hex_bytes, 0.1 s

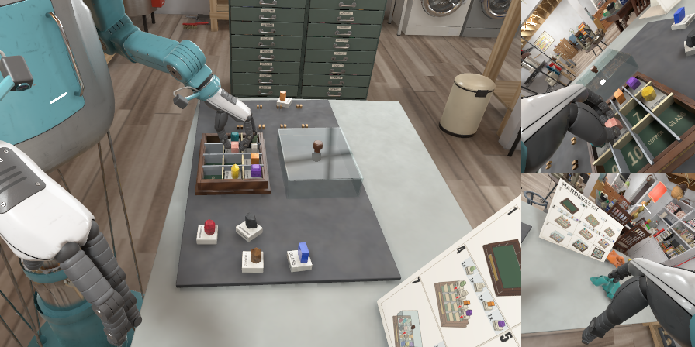R -152 290 207, 0 100 0, 86 0 -52, 96, tips 15 -12 123, 21 106 124, 4 106 125. L -49 525 784, -1 100 -1, -100 -1 -1, 17, tips 15 -32 124, 21 -65 124, 4 -64 125. Base. Camera 584, 2 62 79, 100 -2 0

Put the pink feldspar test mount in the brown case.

800800800800800800000800800800800800800800800800800800800800800800CF7800800800800800800800800800800800800
